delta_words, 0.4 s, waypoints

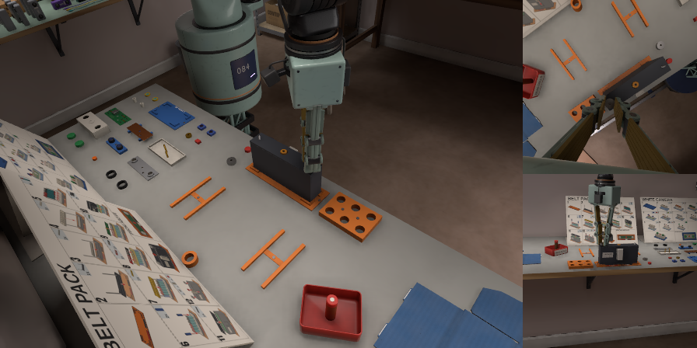R 58 483 521, 0 100 0, -5 0 100, 22. Base. Camera 606, -7 71 70, 100 9 0

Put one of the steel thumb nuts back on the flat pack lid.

R right 1 cw 37 close 6 B500500500
